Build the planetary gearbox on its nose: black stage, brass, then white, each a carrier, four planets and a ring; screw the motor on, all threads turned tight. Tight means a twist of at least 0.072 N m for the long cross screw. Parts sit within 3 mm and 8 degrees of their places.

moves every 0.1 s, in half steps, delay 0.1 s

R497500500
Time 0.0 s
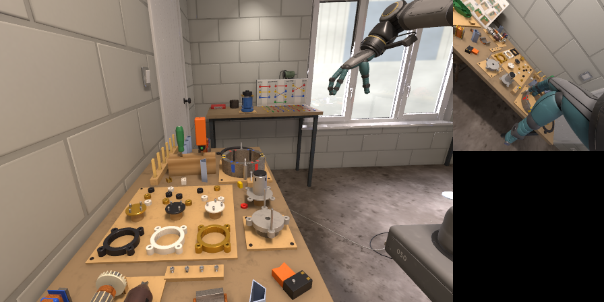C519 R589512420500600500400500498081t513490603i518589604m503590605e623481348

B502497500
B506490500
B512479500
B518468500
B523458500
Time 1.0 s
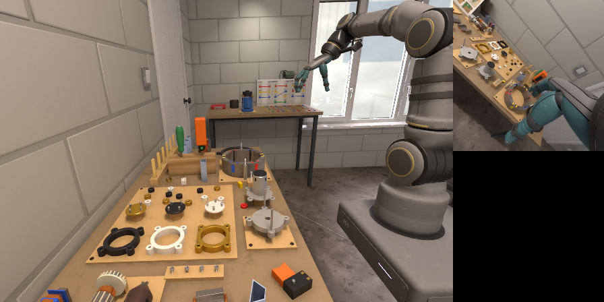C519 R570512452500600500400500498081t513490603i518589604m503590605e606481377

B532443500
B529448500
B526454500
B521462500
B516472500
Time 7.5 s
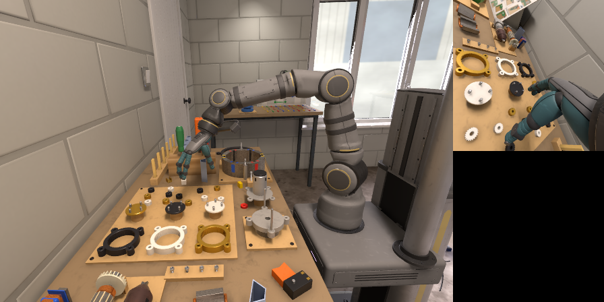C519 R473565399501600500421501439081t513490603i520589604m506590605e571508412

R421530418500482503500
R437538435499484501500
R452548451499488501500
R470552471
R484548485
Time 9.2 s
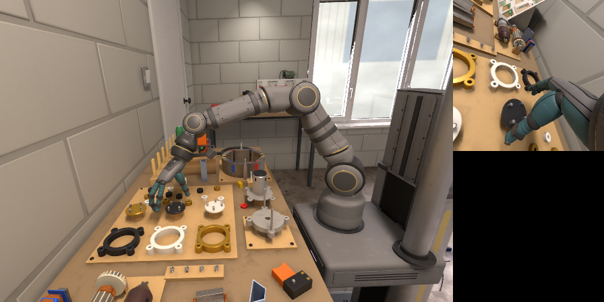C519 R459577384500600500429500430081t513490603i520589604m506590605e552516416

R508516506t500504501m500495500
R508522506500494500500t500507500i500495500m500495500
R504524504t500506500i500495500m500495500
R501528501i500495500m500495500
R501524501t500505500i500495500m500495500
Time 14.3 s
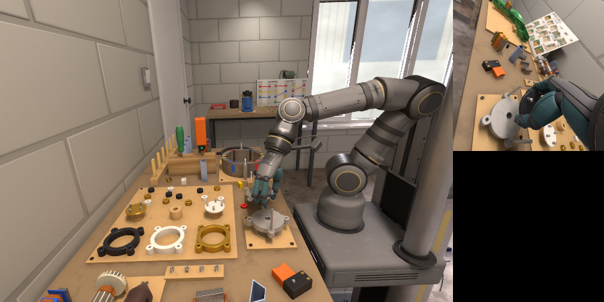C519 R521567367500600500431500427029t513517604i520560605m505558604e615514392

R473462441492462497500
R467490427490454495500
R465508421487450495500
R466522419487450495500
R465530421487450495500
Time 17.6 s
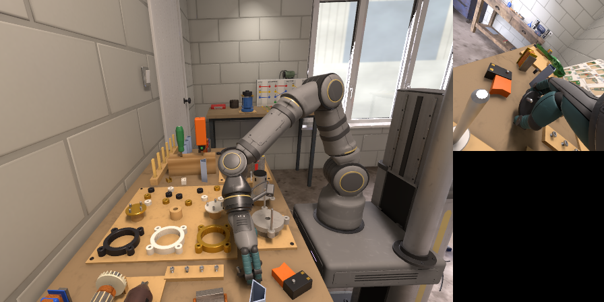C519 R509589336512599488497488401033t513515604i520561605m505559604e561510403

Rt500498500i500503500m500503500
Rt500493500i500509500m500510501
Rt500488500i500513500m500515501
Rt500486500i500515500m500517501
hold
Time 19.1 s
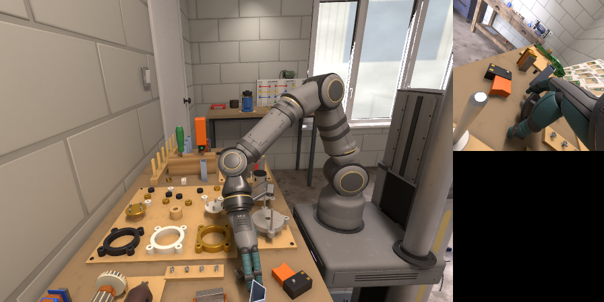C519 R509589336512599488497488401071t513497604i520580605m505580605e561510403

R500498497
R499496499
R499496499
hold
hold
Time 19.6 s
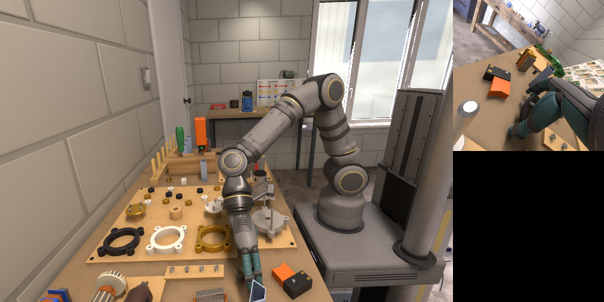C519 R509589335512599488497488401070t513497604i520580605m505580605e561510403

hold
R499486501500500497500t500504501i499498500m500499500
R497472503500502494500t500510501i499496501m500496500
R494468503498510483500t500504501i500498501m500499500
R491470505495518472500t500508500i500496500m500496499
R487476507493524463500t500497500i500501500m500501500
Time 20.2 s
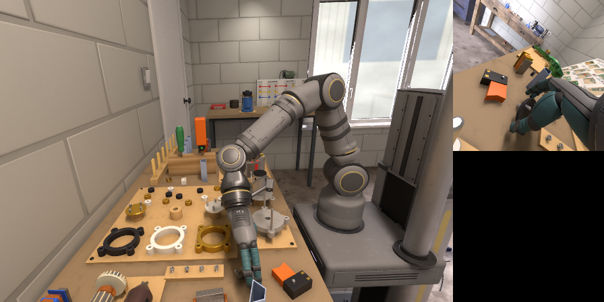C519 R509586335514598488496488401061t513504605i520577606m505578605e561510403

R486480508492528459500t500496499i500502499m500501500
R481484509493530457500
R481488509493530457500
R480490511493528457500
R478494512493528457500
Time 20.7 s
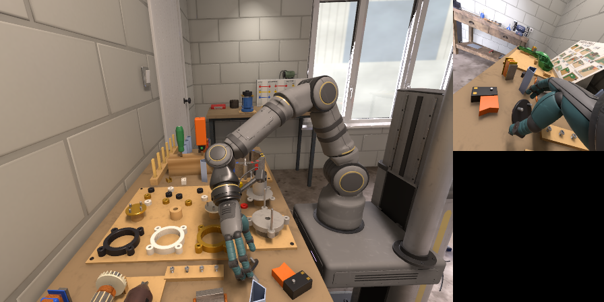C519 R507582336538590478473488404065t513500604i520578605m505578605e557512404

R477494513493528457500e470516517
R477496513493528457500
R477498513493530457500
R477502513493528457500
R483510511494524464500
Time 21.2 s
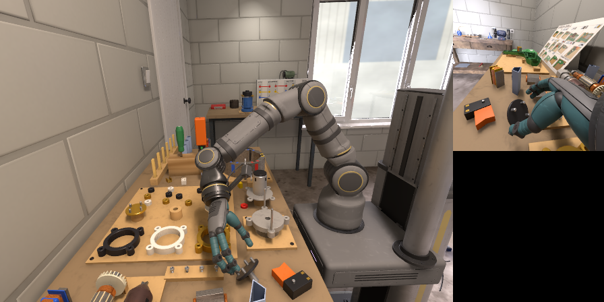C519 R504580337555576467455494411066t513500604i520578605m505578605e552515406

R487518509495518474500
hold
R497510503
R499504501500502497500
hold
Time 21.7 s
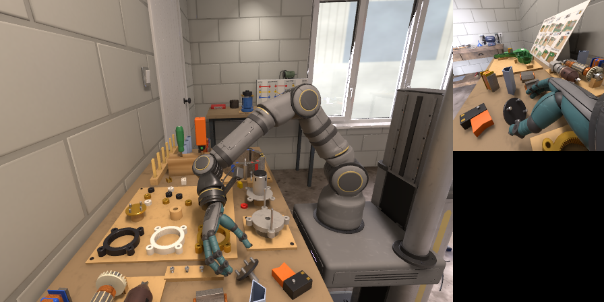C519 R501583338563565458444500417066t513500604i520578605m505578605e548517408

hold
hold
R506506497
R512510492499500501500
R516516488
R518518487
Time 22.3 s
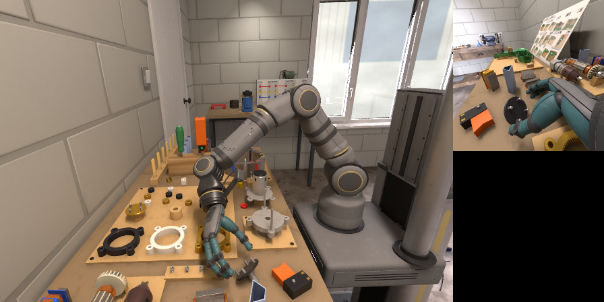C519 R502584338563565458444500417066t513500604i520578605m505578605e548517408

R518518487
R517516489
hold
R507506496
hold
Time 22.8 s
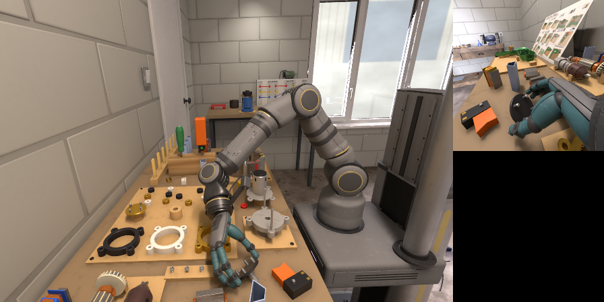C519 R505587335563565457444500417066t513500604i520578605m505578605e549517407

hold
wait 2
Rt500506500i500494500m500495500
hold
Rt500506500i500494500m500495500
Rt500506500i500494500m500495500
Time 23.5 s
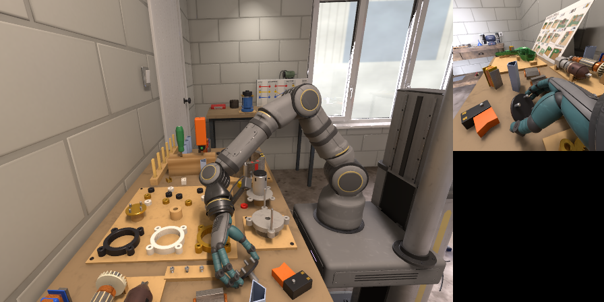C519 R506587335563565457444500417055t513505604i520573605m505574605e549517407

Rt500505500i500494500m500495500
Rt500501500i500499500m500495500
Rt500505500i500498500m500499500
Rt501513499i499495500m500496499
Rt501521498i499491500m500493499
Rt501521497i499490499m500491498
Rt501521497i499488499m500490498
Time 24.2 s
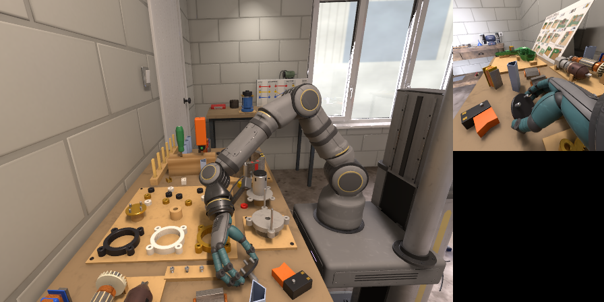C519 R506587335563565457444500417049t513509604i520570605m505571605e549517407

hold
hold
Ri499489499
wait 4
Re503498492
Re507496475
Re510494461
Re513492452
Re513494450
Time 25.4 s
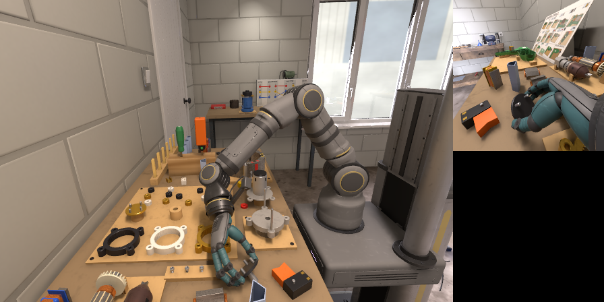C519 R506587335563565457444500417049t513509604i520570605m505571605e549517405

Re513496450
Re513498450
Re513500450
Re513502450
Re513504450
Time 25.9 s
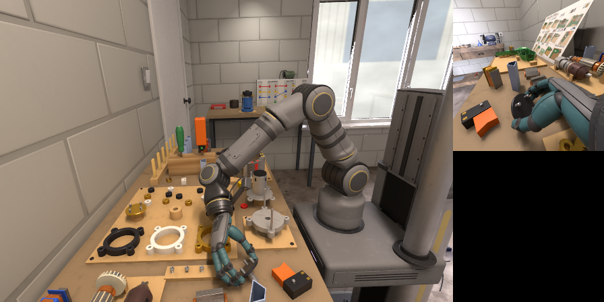C519 R506587335563565457444500417049t513509604i520570605m505571605e552516395

R500486503
R500468503
R501444507503504503500
R504428510508510506500
R509422516518516511500
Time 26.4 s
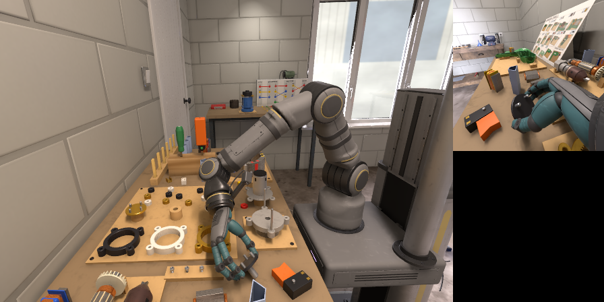C519 R506582335562566457443500418049t513509604i520570605m505571605e555515390

R515422522525524515500
R517428530529528520500
R520434536532530522500
R522440542532530522500
R524446546532530522500
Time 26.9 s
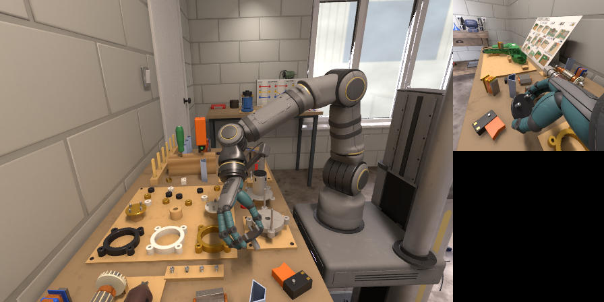C519 R508569340547579461431506428049t513509604i520570605m505571605e572507399

R526452549532532522500
R528456553533532524500e588502569
R529458555533532524500e584508561
R529460555533530524500e580514551
R529464555535532523500
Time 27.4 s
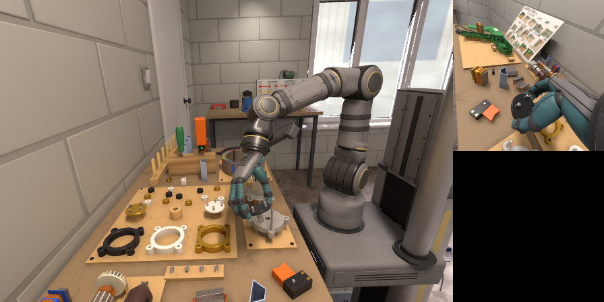C519 R513561350527592472416508446049t513509604i520570605m505571605e590506412

R529468558535532523500
R530476559535532523500
R532488561533532521500
R529510555532530520500
R525534551528526518500e555522506
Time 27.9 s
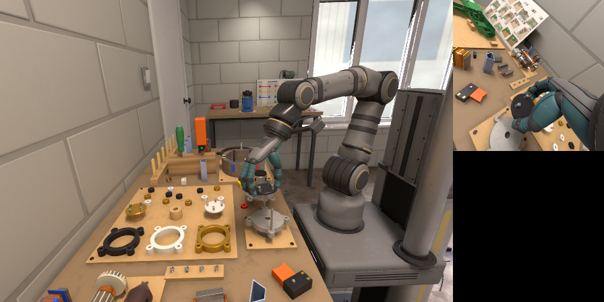C519 R519556361508599489406504466049t513509604i520570605m505571605e605510417

R518556538521520514500e536516510
R510570526e516510515
R505568514e504504510
R501558507
R501540504
